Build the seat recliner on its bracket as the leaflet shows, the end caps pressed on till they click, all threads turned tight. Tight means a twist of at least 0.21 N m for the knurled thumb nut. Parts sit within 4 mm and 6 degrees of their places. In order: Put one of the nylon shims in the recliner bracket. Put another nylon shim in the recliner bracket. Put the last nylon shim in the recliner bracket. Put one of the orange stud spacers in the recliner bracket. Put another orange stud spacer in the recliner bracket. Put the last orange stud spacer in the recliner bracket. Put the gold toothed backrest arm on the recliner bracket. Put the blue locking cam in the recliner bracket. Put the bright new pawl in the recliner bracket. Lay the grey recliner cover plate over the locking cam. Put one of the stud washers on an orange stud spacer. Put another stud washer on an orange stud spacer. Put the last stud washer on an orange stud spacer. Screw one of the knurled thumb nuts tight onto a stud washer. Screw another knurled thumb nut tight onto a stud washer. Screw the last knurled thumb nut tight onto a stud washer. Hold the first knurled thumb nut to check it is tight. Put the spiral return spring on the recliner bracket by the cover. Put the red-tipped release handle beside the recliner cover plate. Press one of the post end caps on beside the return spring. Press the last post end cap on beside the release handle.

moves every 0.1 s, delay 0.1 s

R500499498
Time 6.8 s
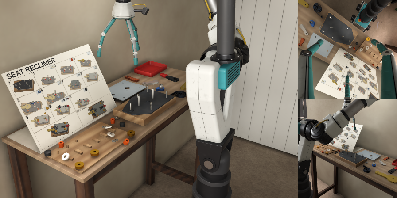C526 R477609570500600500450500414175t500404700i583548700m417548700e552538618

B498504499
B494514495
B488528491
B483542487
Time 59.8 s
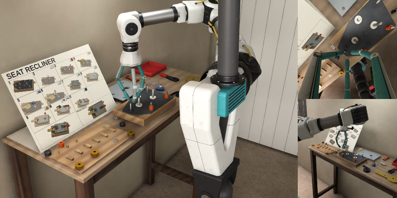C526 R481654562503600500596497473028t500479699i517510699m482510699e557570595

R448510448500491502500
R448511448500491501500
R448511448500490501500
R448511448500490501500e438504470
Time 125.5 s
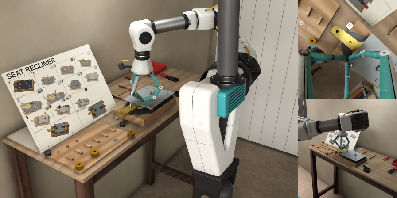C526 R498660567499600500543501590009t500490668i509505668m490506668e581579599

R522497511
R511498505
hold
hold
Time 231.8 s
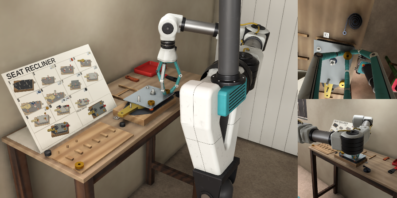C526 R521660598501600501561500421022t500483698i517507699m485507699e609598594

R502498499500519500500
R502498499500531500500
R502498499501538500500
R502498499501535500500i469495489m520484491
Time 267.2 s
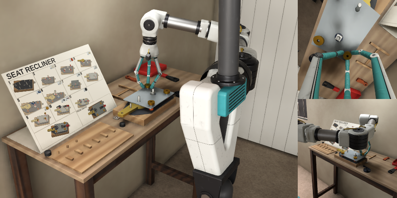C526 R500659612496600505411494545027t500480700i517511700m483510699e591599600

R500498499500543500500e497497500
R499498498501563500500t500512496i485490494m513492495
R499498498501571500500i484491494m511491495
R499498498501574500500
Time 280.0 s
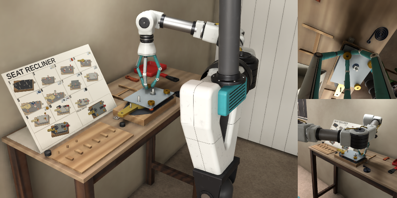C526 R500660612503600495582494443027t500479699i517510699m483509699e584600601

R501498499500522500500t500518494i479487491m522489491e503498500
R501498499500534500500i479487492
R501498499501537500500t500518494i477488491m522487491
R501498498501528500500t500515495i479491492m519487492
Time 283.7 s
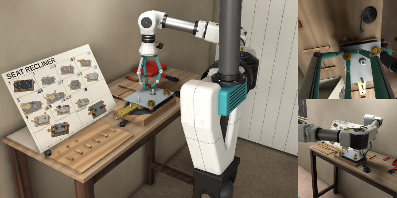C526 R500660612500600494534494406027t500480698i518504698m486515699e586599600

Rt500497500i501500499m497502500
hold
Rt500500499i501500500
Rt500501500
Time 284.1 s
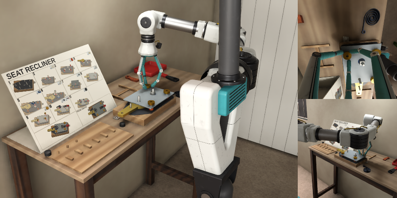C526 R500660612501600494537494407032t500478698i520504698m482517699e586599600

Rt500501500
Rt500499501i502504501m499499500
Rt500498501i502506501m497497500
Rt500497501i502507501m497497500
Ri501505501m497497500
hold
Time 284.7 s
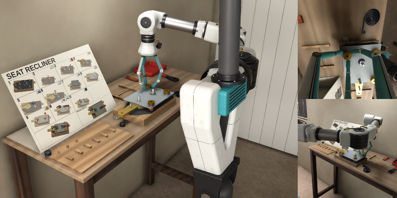C526 R500660612501600494537494407036t500476699i522510699m480514699e587599600

hold
R500487498
R501476497501499500500t500498500i501501500m498501500
R501469489501494501500
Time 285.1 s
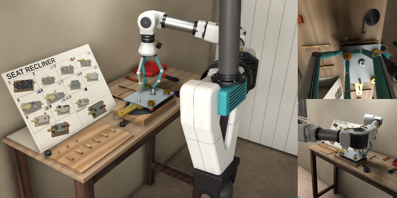C526 R500658612501600494537494407038t500475699i522512699m478513699e586599600

R502472478501486500500
R504483462502474500500
R506494447502464500500
R507503435502456501500
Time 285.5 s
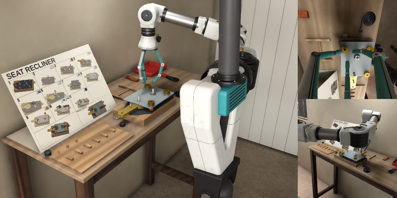C526 R501651605501600496553496415041t500473699i523513699m477514699e587597600

R508506429502452501500
R508507428502450502500e504502500
R508507430502452502500
R508506441501460501500
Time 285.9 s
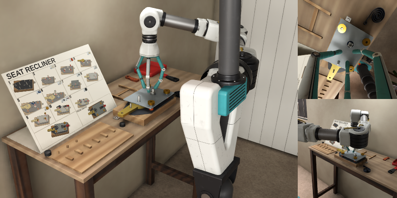C526 R503653584501600500588499453041t500473699i523513699m477514699e587598600

R506504455500469501500
R504503472500481500500
hold
hold
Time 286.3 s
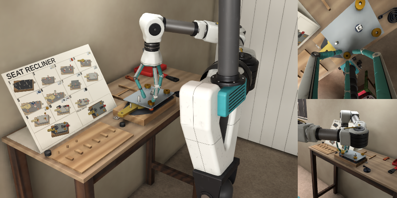C526 R504655570500600501599501484041t500473699i523513699m477514699e585598600

R501499497499499500500
hold
hold
R500504499
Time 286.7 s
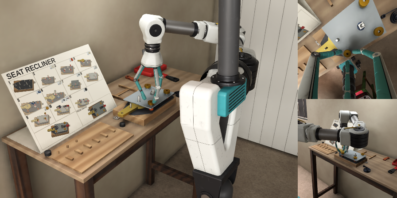C526 R504655569500600500599500486041t500473699i523513699m477514699e585598600

R500510499
R500513499
R500512499
hold
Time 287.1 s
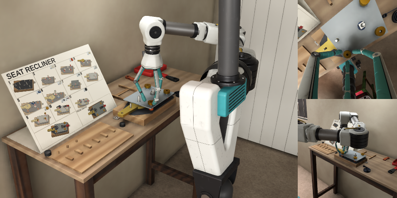C526 R504658570500600500599500486041t500473699i523513699m477514699e586599600

hold
hold
Rt500502500i498499500m502499500
Rt500508500i496498500m507496500
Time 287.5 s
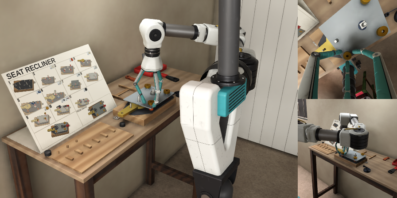C526 R504659570500600500599500486040t500474699i523513699m477514699e586600600

Rt500504500m508495500
Rt500504500i496498500m504497500
Rt500504500i496498500m503498500
Rt500504500i496498500m499500500
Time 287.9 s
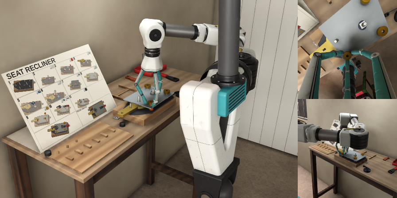C526 R504659570500600500599500486027t500481699i518510699m483510700e586600600

Rt500504499i494497498m507496498
Rt500511496i485491494m517490494
Rt500516494i479488491m523487491
Rm522487491
hold
R501499498
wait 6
R501499498500523500500
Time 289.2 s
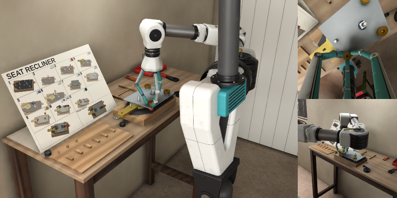C526 R504659570500600500599500486023t500482699i516509698m485509699e586600600

R501499498500543500500e504497499
R501499498500542500500
R501499499500527500500t500516494i477491491m518484491
Rt500519493i473493490m518480490
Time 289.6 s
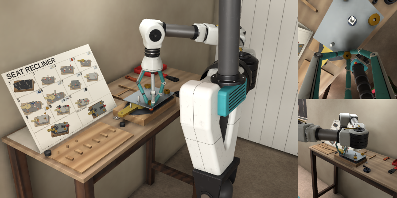C526 R504660569500600500587500450023t500481698i519505698m490512698e586599600

Ri472495490m515479490
Rt500518494i472496491m515478491
Ri471497491m514477491
R501498499500503500500
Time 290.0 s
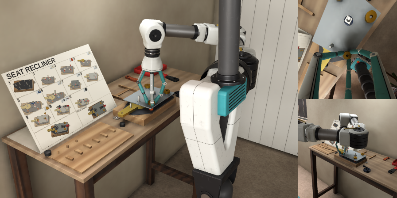C526 R504660569500600500585500447023t500481698i517506698m490512698e587599600

R501498500500513500500m514475491
R500498500500525500500
R501498500500535500500m513474491
R500499499500538500500i473496491m512472490
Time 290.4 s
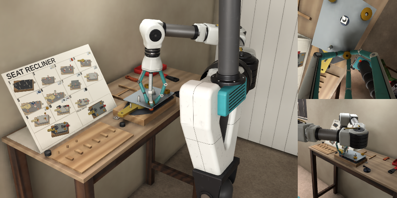C526 R504660569500600500573500431023t500480698i516506698m490512698e587599600

R501499499500530500500
R499498498t501521493i476499492m512469489
Rt501521493i478502493
R497498498t501521493i478504493m513468489
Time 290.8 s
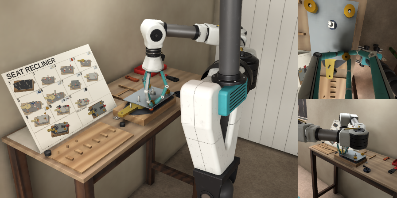C526 R505660570500600500553500415021t500481698i513503698m489514698e587599600

hold
hold
R497498498501482500500t501520494i477505493
R497498498500465500500t501515495i486498495m514481492
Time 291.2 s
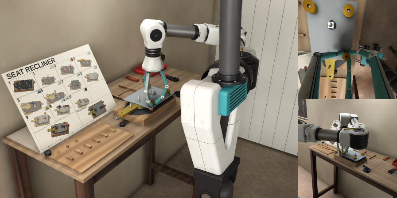C526 R505660570500600500556500417021t500481698i513504698m489513699e586599600

R497498498500458500500t500505499i494501499m504492498
R497498497500461500500t500499500i501499500m500501500e503498500
R498498496500473501500t500498500i502499500m501501500
Rt500498500i502498500m501502500
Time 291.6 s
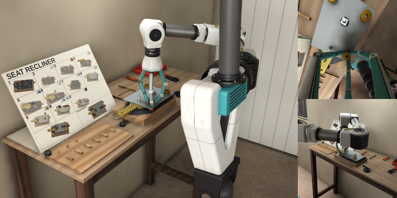C526 R505659569500600500584499446026t500478699i516507699m487514699e586599600

Rt500498500i501498499m499502500
R500499499t500497500i501498499m497502500
Rt500498500
Rt500501500i500498499
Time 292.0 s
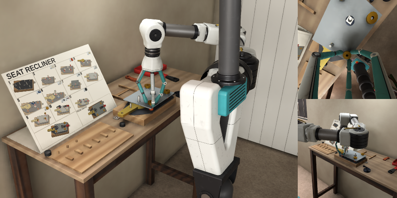C526 R504659569500600500587500451032t500476699i519507698m485516699e586599600

R500499499i500498499
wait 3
R500488499
R501478499t500499500i501500500m497500500
R503471504t500492500i508507501m489502500
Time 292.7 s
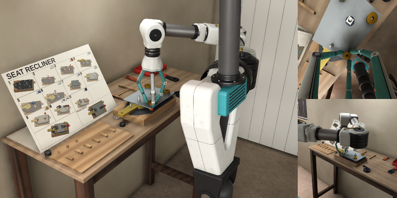C526 R504658569500600500587500451031t500477699i519506698m485516699e586598600

R508471511500501500500t500486501i514512502m484504501
R516480524500502500500t500486501i514512502m485504501
R525490536501503499500
R531498546501504499500t500496500i503503500m496501500
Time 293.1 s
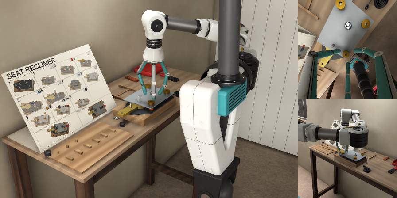C526 R507650574499600500587500450062t500462700i533518700m468520700e592597599

R535503552501505499500
R536505555500505500500i500501500
R537506556500504500500m499499500
R537506556501504500500
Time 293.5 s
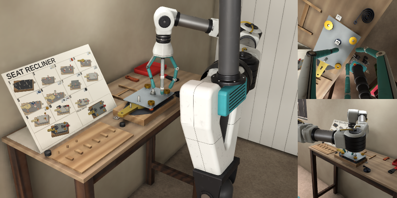C526 R518651591500600499584500446067t500460700i534519700m466521700e606598595

R536508555501504500500
R533514550501504500500
R530520545501505500500
R527529540
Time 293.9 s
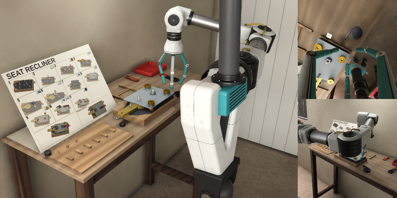C526 R530655608500600499581500442067t500460700i534520700m466520700e616599591

R524533537501504499500
R520532530
R515525523501502500500
R510516513
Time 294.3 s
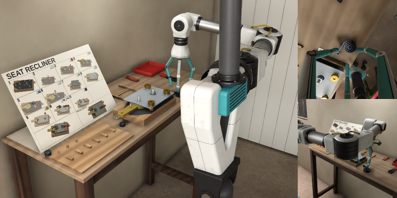C526 R537665620501600499579499439067t500460700i534520700m466520700e620599589

hold
hold
hold
hold
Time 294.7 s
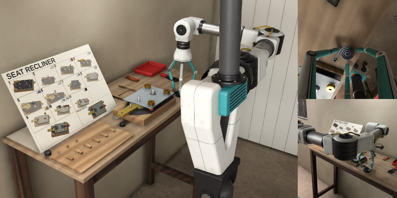C526 R539669622500600500579500438067t500460700i534520700m466520700e622600588

hold
hold
R499498499
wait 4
R500504499
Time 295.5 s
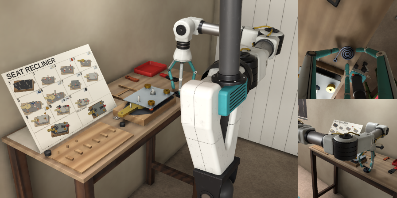C526 R539668622500600500579500438067t500460700i534520700m466520700e621600588

R500510499
R500513499
R500512499
R500508498
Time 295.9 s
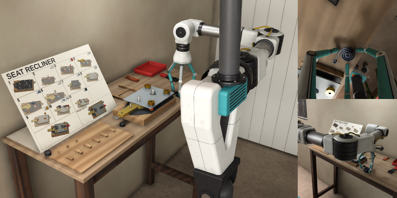C526 R539672623500600500579500438067t500460700i534520700m466520700e621600588

hold
hold
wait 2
Rt500505500i495497500m505497500
hold
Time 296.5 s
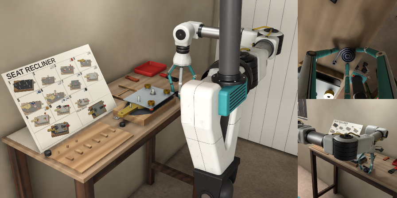C526 R539673622500600500579500438067t500460700i534520700m466520700e621600588

Rt500505500m505497500
Rt500505500i495497500m505497500
Rt500505500i495497500m505497500
Rt500501500i495497500m505497500
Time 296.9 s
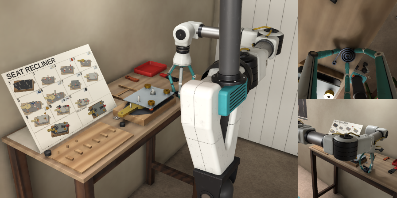C526 R539673622500600500579500438053t500467700i528516700m472516700e621600588

Rt500504499i496498499m505497499
Rt500512497i486492496m515491495
Rt500520495i476487492m525486492
Rt500522494i473485490m528484490
R500494499
R499487498
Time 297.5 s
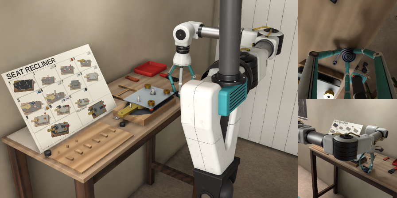C526 R539673622500600500579500438048t500470699i526515699m474516700e621600588

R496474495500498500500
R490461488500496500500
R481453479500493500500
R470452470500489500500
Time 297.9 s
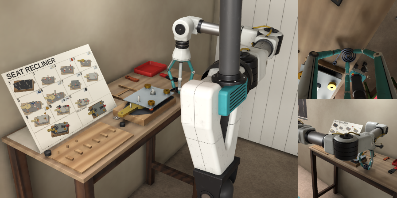C526 R536664620500600500581500441047t500471698i526513699m473515700e619599589

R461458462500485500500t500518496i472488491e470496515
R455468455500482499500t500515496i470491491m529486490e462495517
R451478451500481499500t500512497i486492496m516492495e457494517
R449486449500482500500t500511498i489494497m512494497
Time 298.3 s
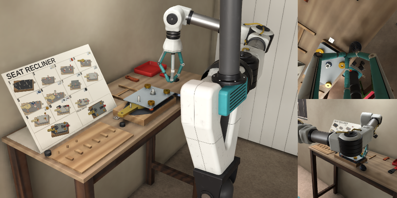C526 R522652608500600500590500456000t500490694i504502692m495501692e608598594

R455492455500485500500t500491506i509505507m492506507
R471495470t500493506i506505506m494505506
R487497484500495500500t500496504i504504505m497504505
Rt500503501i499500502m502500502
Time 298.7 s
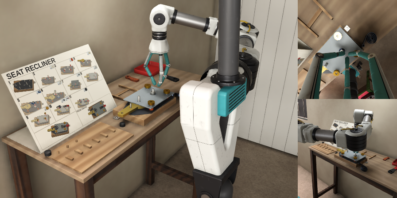C526 R511651597501600501595500468013t500485700i510506699m490506699e597597598

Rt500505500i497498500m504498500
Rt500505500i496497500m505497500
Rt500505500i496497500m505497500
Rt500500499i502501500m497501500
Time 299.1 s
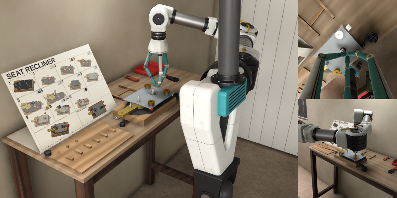C526 R511651597500600501595500469002t500491700i506503700m495503700e597597598

R505498503499500501500t500493500i507505500m491505500
R512498508497499502500t500487500i512508500m487508499
R521501516494498503500t500484501i515509500m485509500
R528504522493498504500t500483500i515509500m485509500
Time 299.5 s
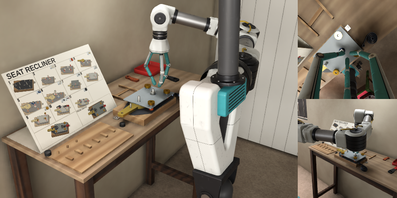C526 R514651599499600498595501470029t500479700i518510700m482510699e601598597

R533508526492498504500t500483500i515509500m485509500
R535510527491498504500t500487500i512507500m488507500
R536512528491497504500t500493500
R535513528491497505500
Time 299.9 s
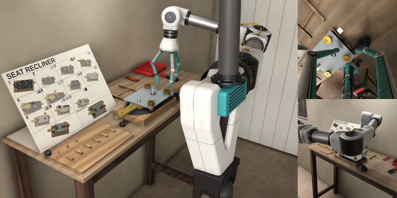C526 R524654607494599488596502472065t500461700i534520700m466520700e612599593

R534515528491497505500
R534516527491497504500
R530518523492498504500
R524519518494498503500
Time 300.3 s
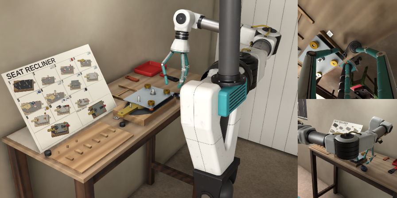C526 R534659615490597477597504475067t500460700i534520700m466520700e620600589

R516515511496499502500
hold
R503503502
hold
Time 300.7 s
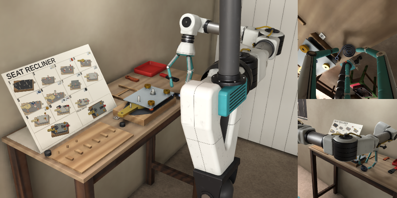C526 R538663618488596474597505476067t500460700i534520700m466520700e622600588

hold
hold
R500508498501500500500
R500517497
R499522496
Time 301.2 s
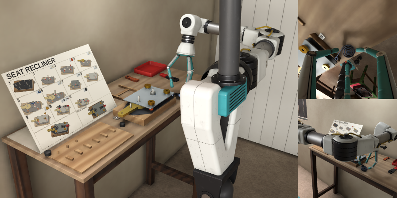C526 R538665618488596474597505476067t500460700i534520700m466520700e622600588

R499521495501500500500
R499514496
hold
R500501498
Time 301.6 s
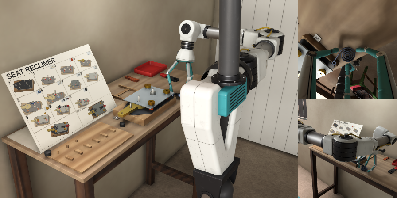C526 R538671617489596475597505476067t500460700i534520699m466520700e622601588

hold
hold
Rt500505500i496497501m505497500
hold
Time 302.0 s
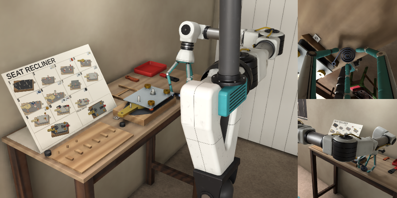C526 R538671617489596475597505476065t500461700i534520699m466519700e622601587

Rt500505500i496497500
Rt500505500i496497500m505497500
Rt500505500i496497500m505497500
Rt500501500i496498500m505497500
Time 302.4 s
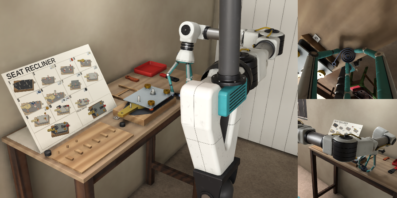C526 R538672617489596475597505476052t500468700i528516699m472516700e622601587

Rt500504499i496498499m504497499
Rt500512497i486492496m514492496
Rt500520495i476486493m524487492
Rt500522494i473484491m527485490
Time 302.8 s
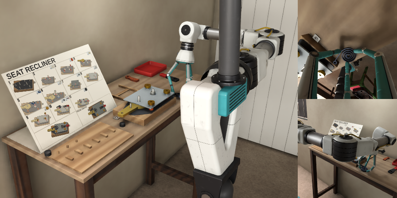C526 R538672617488596475597505476041t500473698i525515699m479512698e622601587

R500494498t500519495i473484491m523487492
R500488498t500513497i485492495m513492496
R500476498t500510499m511495498
R500471499t500491506i508506507m492506507
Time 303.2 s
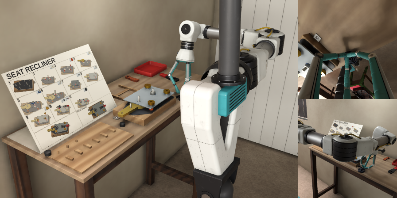C526 R538669617488596475597506476000t500493694i505501693m496501693e622600587

R500476498t500494505i506505506m494505506
Rt500497504i504504505m496503505
Rt500503501i498500502m502499502
Rt500505500i496498500m504498500
